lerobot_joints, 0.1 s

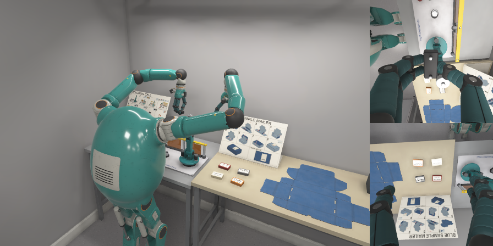R joints 108 109 -66 109 119 -113 -60, 306 -426 447, -1 1 -100, 0 100 1, 126, tips 0 -75 146, 12 74 147, -12 74 147. L joints 123 28 -75 81 -64 96 74, 389 -75 393, -2 1 -100, 99 -14 -2, 18, tips 0 17 145, 12 -19 146, -12 -18 147. Torso joints 477. Base. Camera -967 -866 985, 80 45 -40, 49 -87 1
{"right_j1.pos": 107.6, "right_j2.pos": 109.4, "right_j3.pos": -66.2, "right_j4.pos": 108.7, "right_j5.pos": 118.8, "right_j6.pos": -113.2, "right_j7.pos": -59.9, "right_grip.pos": 100, "right_thumb_x.pos": 0.0, "right_thumb_y.pos": -74.9, "right_thumb_z.pos": 145.6, "right_index_x.pos": 11.5, "right_index_y.pos": 73.7, "right_index_z.pos": 146.7, "right_middle_x.pos": -11.5, "right_middle_y.pos": 73.7, "right_middle_z.pos": 146.7, "left_j1.pos": 123.4, "left_j2.pos": 27.9, "left_j3.pos": -74.6, "left_j4.pos": 81.4, "left_j5.pos": -64.3, "left_j6.pos": 96.0, "left_j7.pos": 74.0, "left_grip.pos": 14, "left_thumb_x.pos": 0.0, "left_thumb_y.pos": 16.9, "left_thumb_z.pos": 145.3, "left_index_x.pos": 11.5, "left_index_y.pos": -18.8, "left_index_z.pos": 146.2, "left_middle_x.pos": -11.5, "left_middle_y.pos": -17.8, "left_middle_z.pos": 146.9, "t1.pos": 477.3, "forward.pos": 0.0, "left.pos": 0.0, "turn_left.pos": 0.0}

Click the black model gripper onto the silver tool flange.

{"right_j1.pos": 107.6, "right_j2.pos": 109.4, "right_j3.pos": -66.2, "right_j4.pos": 108.7, "right_j5.pos": 118.8, "right_j6.pos": -113.1, "right_j7.pos": -59.9, "right_grip.pos": 100, "right_thumb_x.pos": 0.0, "right_thumb_y.pos": -74.9, "right_thumb_z.pos": 145.6, "right_index_x.pos": 11.5, "right_index_y.pos": 73.6, "right_index_z.pos": 146.8, "right_middle_x.pos": -11.5, "right_middle_y.pos": 73.6, "right_middle_z.pos": 146.8, "left_j1.pos": 127.5, "left_j2.pos": 20.9, "left_j3.pos": -74.7, "left_j4.pos": 67.6, "left_j5.pos": -63.5, "left_j6.pos": 99.2, "left_j7.pos": 73.3, "left_grip.pos": 3, "left_thumb_x.pos": 0.0, "left_thumb_y.pos": -4.3, "left_thumb_z.pos": 135.7, "left_index_x.pos": 11.5, "left_index_y.pos": -3.5, "left_index_z.pos": 140.9, "left_middle_x.pos": -11.5, "left_middle_y.pos": -0.3, "left_middle_z.pos": 140.3, "t1.pos": 477.3, "forward.pos": 0.0, "left.pos": -0.1, "turn_left.pos": 0.0}
